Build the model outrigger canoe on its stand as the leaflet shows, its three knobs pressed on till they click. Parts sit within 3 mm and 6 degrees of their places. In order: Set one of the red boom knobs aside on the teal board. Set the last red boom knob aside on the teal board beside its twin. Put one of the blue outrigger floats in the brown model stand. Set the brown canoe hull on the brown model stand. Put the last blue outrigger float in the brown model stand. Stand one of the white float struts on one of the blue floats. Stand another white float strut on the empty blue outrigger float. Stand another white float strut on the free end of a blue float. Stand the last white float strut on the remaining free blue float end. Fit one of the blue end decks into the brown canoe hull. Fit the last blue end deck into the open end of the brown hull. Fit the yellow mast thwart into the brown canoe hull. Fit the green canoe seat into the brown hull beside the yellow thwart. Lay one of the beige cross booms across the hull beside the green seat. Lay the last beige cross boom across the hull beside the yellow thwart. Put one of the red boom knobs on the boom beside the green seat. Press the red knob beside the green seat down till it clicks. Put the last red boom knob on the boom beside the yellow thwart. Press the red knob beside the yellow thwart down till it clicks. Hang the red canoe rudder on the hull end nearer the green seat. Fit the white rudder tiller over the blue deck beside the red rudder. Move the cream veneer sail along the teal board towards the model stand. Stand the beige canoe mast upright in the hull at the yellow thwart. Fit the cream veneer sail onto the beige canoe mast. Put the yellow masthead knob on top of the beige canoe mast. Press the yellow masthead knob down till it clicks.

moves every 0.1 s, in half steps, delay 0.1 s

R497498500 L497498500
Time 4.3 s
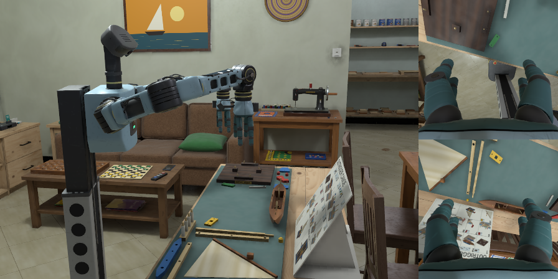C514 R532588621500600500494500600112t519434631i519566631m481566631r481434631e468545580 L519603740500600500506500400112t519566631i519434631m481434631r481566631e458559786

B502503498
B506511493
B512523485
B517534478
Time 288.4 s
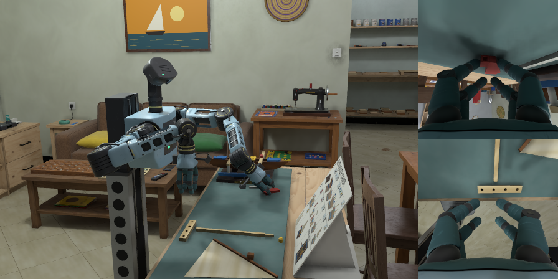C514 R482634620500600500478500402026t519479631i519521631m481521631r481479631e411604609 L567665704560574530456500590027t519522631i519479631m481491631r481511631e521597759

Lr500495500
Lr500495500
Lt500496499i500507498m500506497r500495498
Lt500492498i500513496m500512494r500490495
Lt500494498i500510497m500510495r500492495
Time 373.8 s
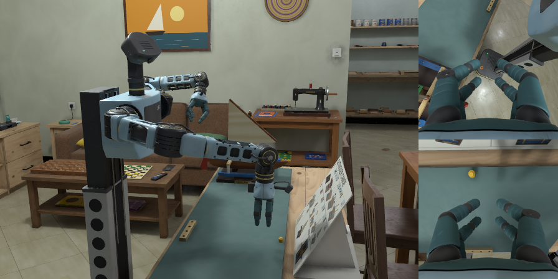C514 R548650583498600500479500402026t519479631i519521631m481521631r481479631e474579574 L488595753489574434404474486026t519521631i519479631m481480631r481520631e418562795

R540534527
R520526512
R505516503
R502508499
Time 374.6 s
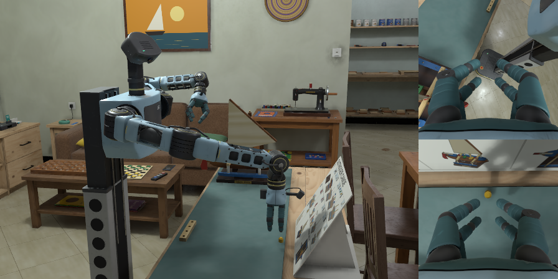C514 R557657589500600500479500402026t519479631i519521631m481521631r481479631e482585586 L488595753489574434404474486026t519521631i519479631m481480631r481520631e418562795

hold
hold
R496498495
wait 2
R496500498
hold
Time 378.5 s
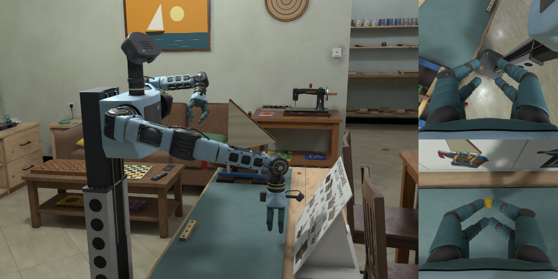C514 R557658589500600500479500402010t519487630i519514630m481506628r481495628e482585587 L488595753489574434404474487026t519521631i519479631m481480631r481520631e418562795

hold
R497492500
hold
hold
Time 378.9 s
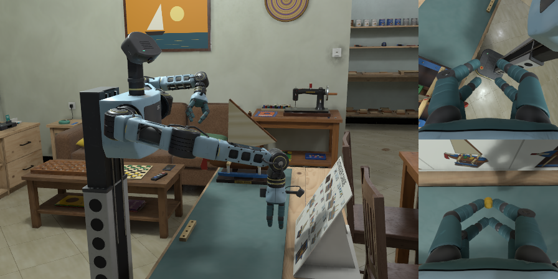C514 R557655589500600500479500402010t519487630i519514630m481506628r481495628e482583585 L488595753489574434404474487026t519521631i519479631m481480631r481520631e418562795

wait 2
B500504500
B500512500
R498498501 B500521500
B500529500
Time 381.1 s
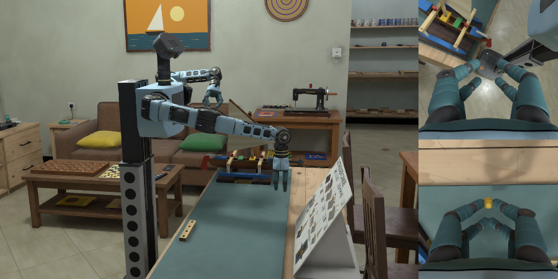C514 R576655679500600500478500402010t519487630i519514630m481506628r481495628e501583675 L508595843489574434404474487026t519521631i519479631m481480631r481520631e438562885

B500525500
B500517500
B500509500
hold
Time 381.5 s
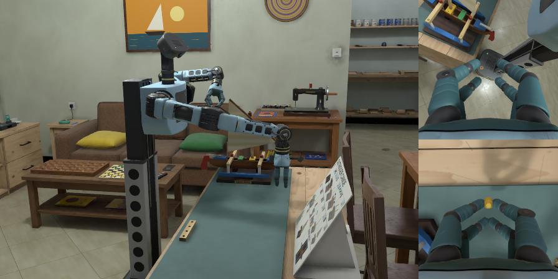C514 R578655690500600500478500402010t519487630i519514630m481506628r481495628e503583686 L510595855489574434404474487026t519521631i519479631m481480631r481520631e440562896

hold
hold
hold
hold
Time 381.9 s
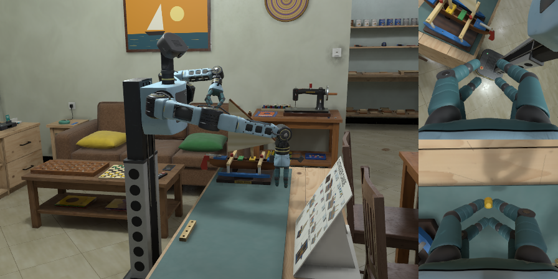C514 R578655690500600500478500402010t518487630i519514630m481506628r481495628e504583687 L510594854489574434404474487026t519521631i519479631m481480631r481520631e440562897

hold
hold
hold
R491478518500486500500
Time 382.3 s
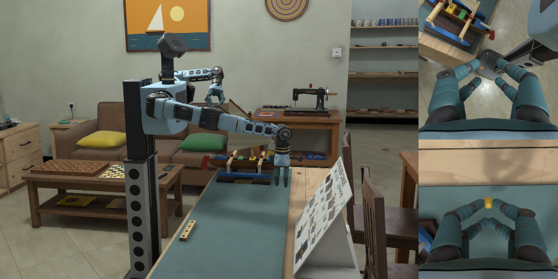C514 R579655690500600500478500402010t518487630i519514630m481506628r481495628e504583687 L510595855489574434404474487026t519521631i519479631m481480631r481520631e440562897

R484454541500470500500
R476428566502450499500
R472412580502432499500
R470408584502422499500
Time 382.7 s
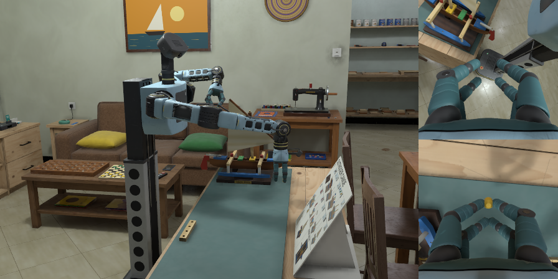C514 R577650696500600500492500400010t518487630i519514630m481506628r481495628e502580684 L510595855489574434404474487026t519521631i519479631m481480631r481520631e441562897

R473412581502416499500t500508497i500484493e497456493 Le503498500
R475418577502414499500
R475422571500412497500
R476424569500412497500
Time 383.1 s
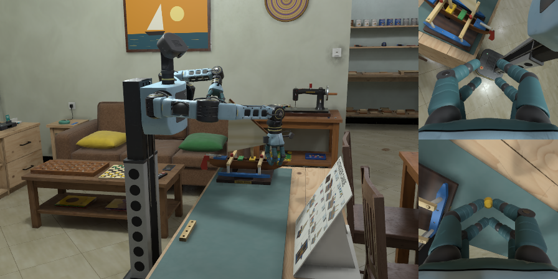C514 R573635709502600500536500407010t518487630i519514630m481506628r481495628e501573681 L510595855489574434404474487026t519521631i519479631m481480631r481520631e441562897

R476426566500412497500
R478430564502414499500
R479432563500414497500e508472517
R478434562499414498500e508468519
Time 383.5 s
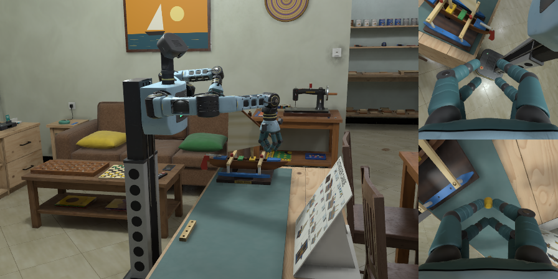C514 R570623720503600501577498436010t518487630i519513630m481506628r481495628e501568682 L510595855489574434404474487026t519521631i519479631m481480631r481520631e441562897

R478432562499414498500
R478432562499414498500
R478432562499414496500
R478432562499414496500
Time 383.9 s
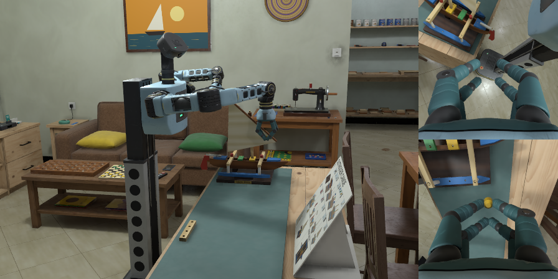C514 R567612731504600502598497480010t518487630i519513630m481506628r481495628e503563685 L510595855489574434404474487026t519521631i519479631m481480631r481520631e441561897

R478430562499414496500
R478428564499414496500e512470537
R476426569497414497500e510462544
R475422571496414495500e511462548
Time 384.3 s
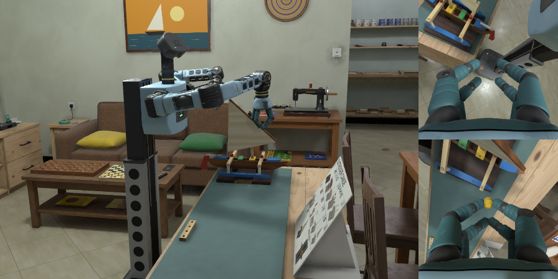C514 R564601742505600503596494528010t518487630i519513630m481506628r481495628e504559690 L510595855489574434404474487026t519521631i519479631m481480631r481520631e441561897

R474418575496416495500e510464554
R473416578498420494500e509464559
R472418577499426496500
R475434571497440497500
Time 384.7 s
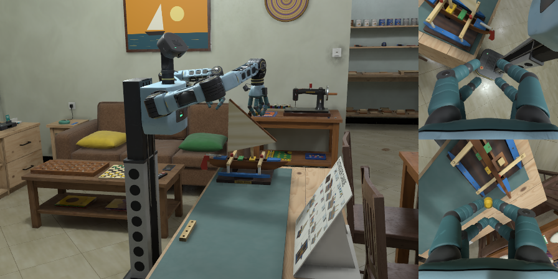C514 R561588754506600504571493570010t518487630i519513630m481506628r481495628e506553698 L510595855489574434404474487026t519521631i519479631m481480631r481520631e441562897

R479454560497454497500
R486482540499472498500
R491504520
R497510505
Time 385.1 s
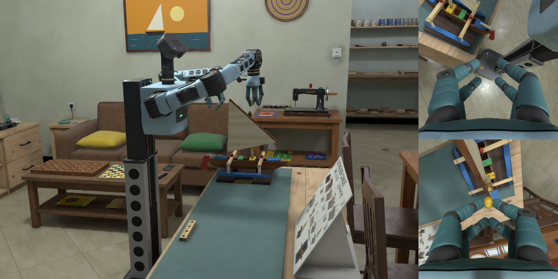C514 R558579765506600504548493588010t519487630i519513630m481506628r481495628e507549707 L510595855489574434404474487026t519521631i519479631m481480631r481520631e441562897

R497508500
hold
hold
hold
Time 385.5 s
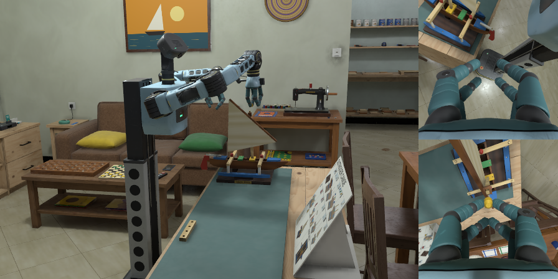C514 R557581766506600504546493588010t519487630i519513630m481506628r481495628e507550707 L510595855489574434404474487026t519521631i519479631m481480631r481520631e441562897

R497512500502500496500
R496524501502500493500
R496522501
R496512498
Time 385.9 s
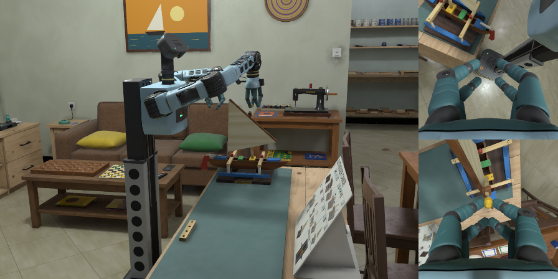C514 R557582766508600505546492588010t518487630i519513630m481506628r481495628e508551706 L510595855489574434404474487026t519521631i519479631m481480631r481520631e441562897

hold
hold
hold
hold
hold
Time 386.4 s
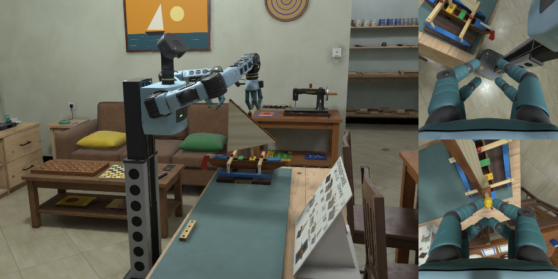C514 R557584766509599505546491588010t518487630i519513630m481506628r481495628e508552705 L510595855489574434404474487026t519521631i519479631m481480631r481520631e441562897

R496500498
R492502499
R488502502
R486502501
R487504503501500502500
R490506500
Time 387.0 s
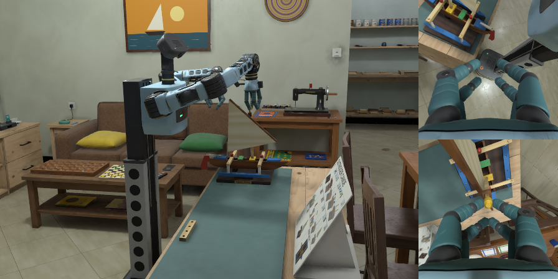C514 R556584767509599505546491588010t518487630i519513630m481506628r481495628e508552705 L510595855489574434404474487026t519521631i519479631m481480631r481520631e441562897

R494510499
R497512497
R499512498
R499512498
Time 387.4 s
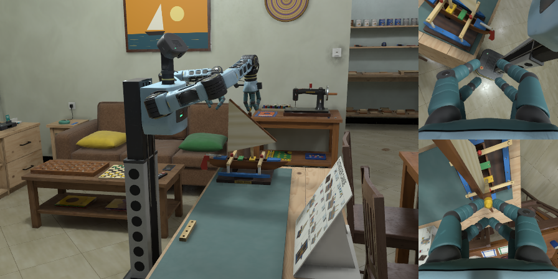C514 R555586767508599506546491588010t518487630i519513630m481506628r481495628e508553704 L510595855489574434404474487026t519521631i519479631m481480631r481520631e441562897

R497510500
hold
hold
hold
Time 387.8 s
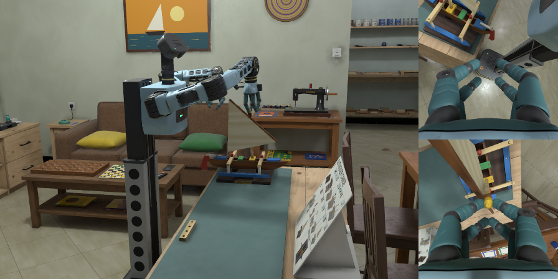C514 R555588767508600506546491588010t518487630i519513630m481506628r481495628e508554704 L510595855489574434404474487026t519521631i519479631m481480631r481520631e441562897

Rt500506498i500488495m500494497r500506497
Rt500502499i500496498m500498499r500502499
Rt500499500i500501500m500501500r500499500
Rt500497500i500503500m500503500r500497500
Rt500496500i500504500m500504500r500496500
hold
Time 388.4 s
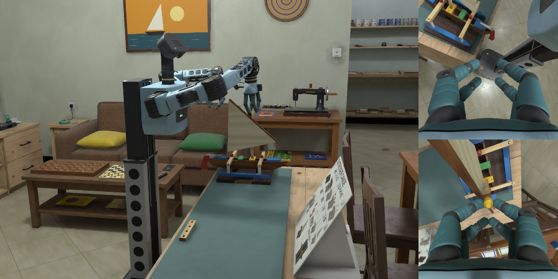C514 R555588767508600506546491588014t518485630i519515630m481508628r481493628e508554704 L510595855489574434404474487026t519521631i519479631m481480631r481520631e441562897

Ri500502500m500505501r500494501
Rt500499500m500506502r500493502
Rm500507502r500493502
R497488497t500499501i500501501r500494502
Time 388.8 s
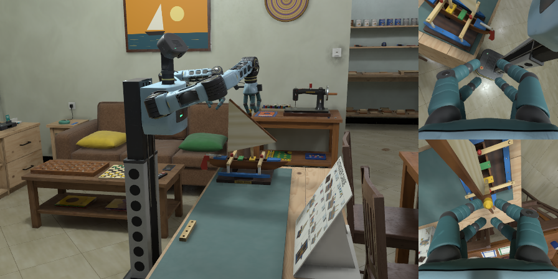C514 R555588767508599506546491588019t519482630i519518630m481513629r481488629e508554704 L510595855489574434404474487026t519521631i519479631m481480631r481520631e441562897

R496478498m500504501
R496474498r500497501
R496478498
Re497486503
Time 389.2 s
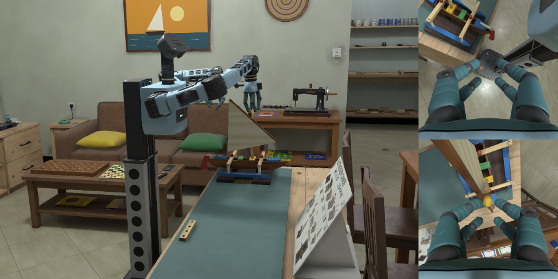C514 R555585767508599506546491588021t518481631i519519631m481518630r481482631e508553704 L510595855489574434404474487026t519521631i519479631m481480631r481520631e441562897

hold
hold
hold
hold
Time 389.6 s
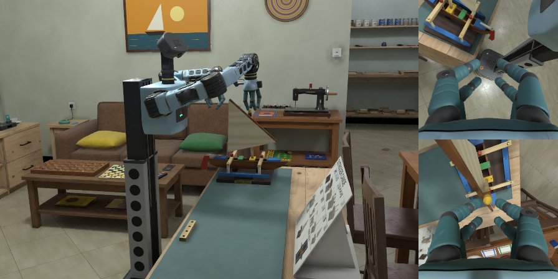C514 R555584767508599506546491588022t518481631i519519631m481518631r481481631e507551705 L510595855489574434404474487026t519521631i519479631m481480631r481520631e441561897

Rt500506500i500494500m500496501r500505500
hold
Rt500506500i500494500r500505500
Rt500506500i500494500m500495500r500505500
Rt500506500i500494500m500494500r500505500
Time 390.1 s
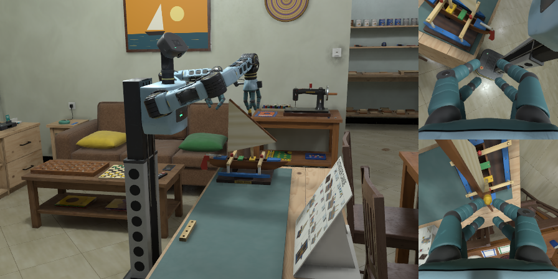C514 R555584767508599506546491588011t518487631i519514631m481515631r481485631e507551705 L510595855489574434404474487026t519521631i519479631m481480631r481520631e441561897

Rt500506500i500494500m500494500r500505500
Rt500506500i500494500m500494500r500505500
Ri500495500m500494500r500505500
Rm500495500r500505500
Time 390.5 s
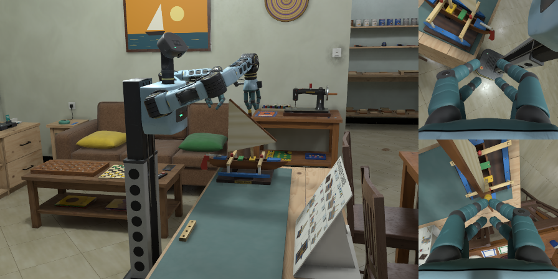C514 R555584767508599506546491588000t518493632i519508632m481509631r481491631e507551705 L510595855489574434404474487026t519521631i519479631m481480631r481520631e441561897

Rt500513493i500481490m500483491r500517491
R497502497t500515492i500476487m500479488r500521489
R497506497t500518489i500472482m500474483r500525484
R497510497t500529479i500458464m500461466r500539467
R499514498t500526483i500462471m500465473r500535473
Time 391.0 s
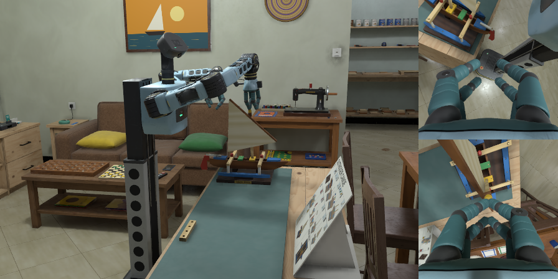C514 R555584767508599506546491588000t518496631i519506632m481505631r481495631e507551704 L510595855489574434404474487026t519521631i519479631m481480631r481520631e441561897

R499516498t500522487i500467477m500470479r500530479
R502520499t500518490i500472482m500475484r500525484
R502522499t500515493i500477487m500480489r500520489
Rt500511496i500483492m500486493r500514493
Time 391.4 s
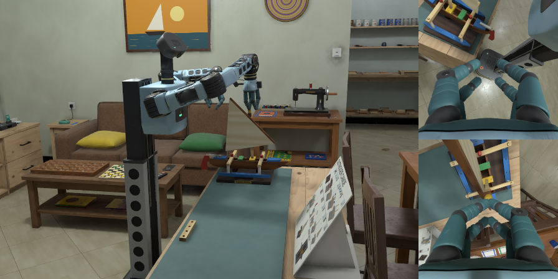C514 R555584767508599506546491588000t518497631i519506632m481505631r481495631e507551704 L510594855489574434404474487026t519521631i519479631m481480631r481520631e441561897

R503522497t500507498i500489496m500492497r500508497
Rm500492496r500507496
Rt500507497r500508496
R504522499
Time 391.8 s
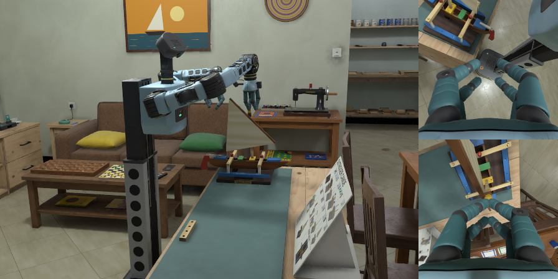C514 R555585767508599507546490588000t518496631i519507631m481506631r481494631e507552704 L510594855489574434404474487026t519521631i519479631m481480631r481520631e441561897

hold
hold
R498492494t500503498i500493497m500495497r500505497
R487464487t500489500i500508500m500510500r500490500
R454446465t500476501i500525501m500526501r500474501
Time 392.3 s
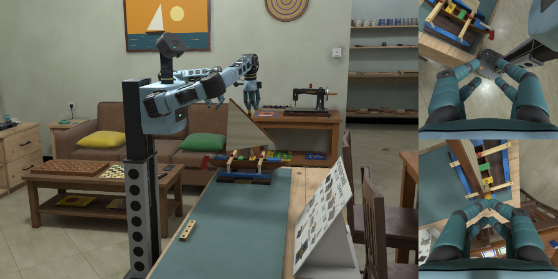C514 R555584767508599507546491588000t518495631i519507631m481506631r481494631e508552704 L510595855489574434404474487026t519521631i519479631m481480631r481520631e441561897

R414440441t500472500i500531499m500531500r500469500e459464427
R378456419t500476500r500476500e441466396
R362476409t500486499i500514499e431480383
R366492411e430494392
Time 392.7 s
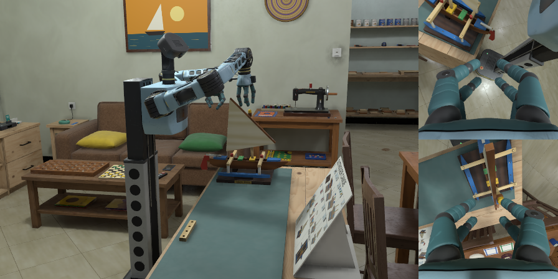C514 R545576760509599506546491588048t518468632i519532632m481532632r481467632e502547694 L511595855489574434404474487026t519521631i519479631m481480631r481520631e440562897

R380500419
R400502434
R419500447r500499500
R440500461
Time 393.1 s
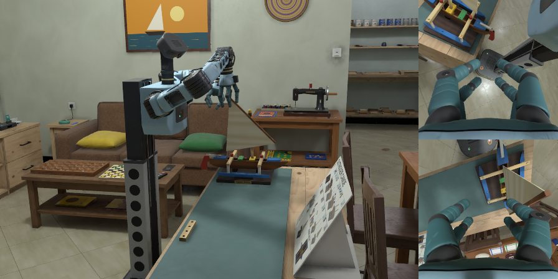C514 R525575747510599506546490588060t518462631i519538631m481538631r481463631e490547678 L510594855489574434404474487026t519521631i519479631m481480631r481520631e441562897

R457500473
R475500485
hold
R495500497
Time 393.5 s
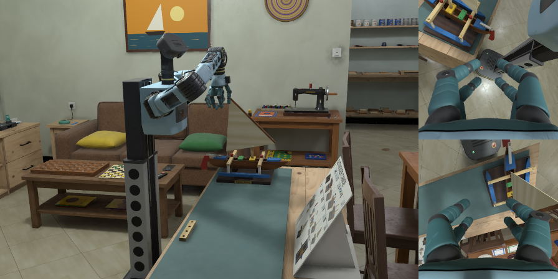C514 R517576742509599506546491588060t518462631i519538631m481538631r481462631e485548672 L510594855489574434404474487026t519521631i519479631m481480631r481520631e441562897

hold
hold
hold
hold
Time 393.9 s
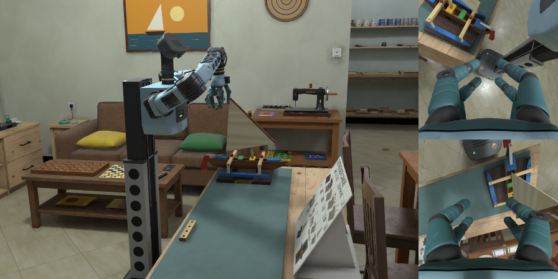C514 R516576742508599506546491588060t518462631i519538631m481538631r481462631e485548672 L510595855489574434404474487026t519521631i519479631m481480631r481520631e441562897

hold
hold
hold
hold
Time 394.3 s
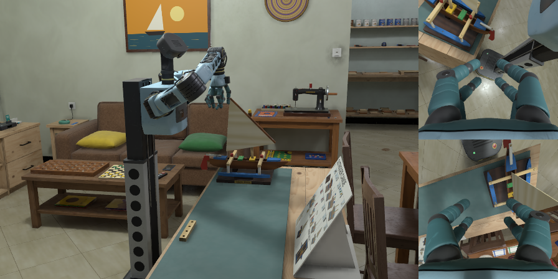C514 R516576742508599506546491588060t518462631i519538631m481538631r481462631e485548672 L510594855489574434404474487026t519521631i519479631m481480631r481520631e441562897

done
